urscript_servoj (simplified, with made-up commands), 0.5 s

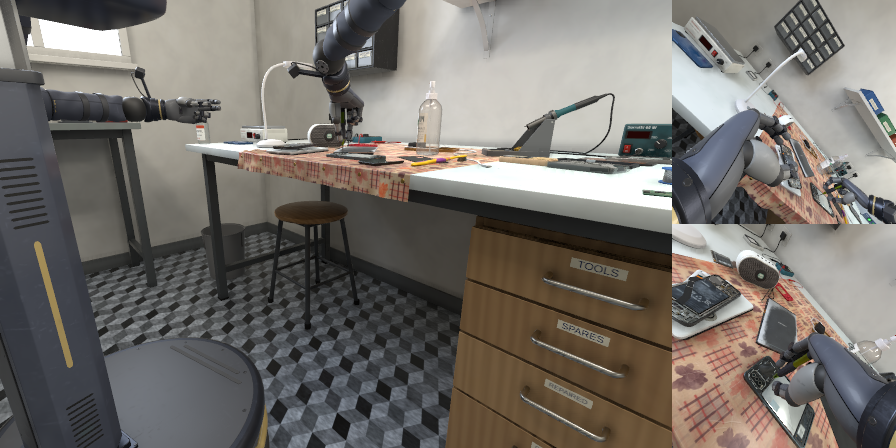R joints 66 53 -99 108 17 -48 80, 546 -193 817, 15 4 -99, 98 15 15, 21, tips 15 29 124, 23 65 126, 6 65 125, -10 41 59, -22 40 54. L joints -17 27 7 103 120 -36 -3, 470 229 905, 29 -96 0, -96 -29 0, 35, tips 15 -22 124, 24 -72 125, 6 -72 125, -10 -40 66, -22 -39 59. Torso joints 703. Base. Camera -283 -670 856, 82 49 -29, 52 -86 0
right: servoj([1.1527, 0.9167, -1.7283, 1.8928, 0.3025, -0.8409, 1.3939])
right: rq_move(199)
right: set_thumb([0.015, 0.029, 0.124])
right: set_index([0.023, 0.065, 0.126])
right: set_middle([0.006, 0.065, 0.125])
right: set_ring([-0.010, 0.041, 0.059])
right: set_little([-0.022, 0.040, 0.054])
left: servoj([-0.2897, 0.4655, 0.1211, 1.8038, 2.0899, -0.6308, -0.0499])
left: rq_move(162)
left: set_thumb([0.015, -0.022, 0.124])
left: set_index([0.024, -0.072, 0.125])
left: set_middle([0.006, -0.072, 0.125])
left: set_ring([-0.010, -0.040, 0.066])
left: set_little([-0.022, -0.039, 0.059])
set_torso([0.703])
set_base([0.000, 0.000, 0.0000])

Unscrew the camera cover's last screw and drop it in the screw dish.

right: servoj([1.0453, 0.6239, -1.5844, 1.7937, 0.3160, -1.6213, 1.9308])
right: rq_move(195)
right: set_thumb([0.015, 0.028, 0.124])
right: set_index([0.023, 0.066, 0.126])
right: set_middle([0.006, 0.066, 0.125])
right: set_ring([-0.010, 0.040, 0.066])
right: set_little([-0.021, 0.039, 0.059])
left: servoj([-0.2874, 0.4647, 0.1196, 1.8008, 2.0894, -0.6310, -0.0506])
left: rq_move(163)
left: set_thumb([0.016, -0.022, 0.124])
left: set_index([0.024, -0.071, 0.125])
left: set_little([-0.021, -0.039, 0.059])
set_base([0.000, 0.000, -0.0002])
